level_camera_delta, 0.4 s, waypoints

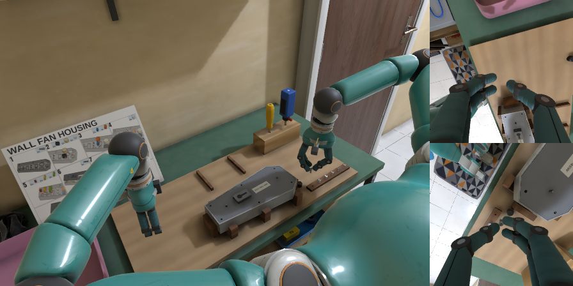R 264 612 658, -4 100 2, -92 -4 38, 3, tips 0 -11 145, 12 10 147, -12 8 146. L -196 561 427, 0 100 0, -25 0 97, 16, tips 0 17 146, 12 -16 147, -12 -15 146. Base. Camera 736, -5 60 80, 100 7 0

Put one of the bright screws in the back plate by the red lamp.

R351486451500500500498t500501499i500498499m500500500 L500500500500500500501t500500500i500500500m500499500 B500500500
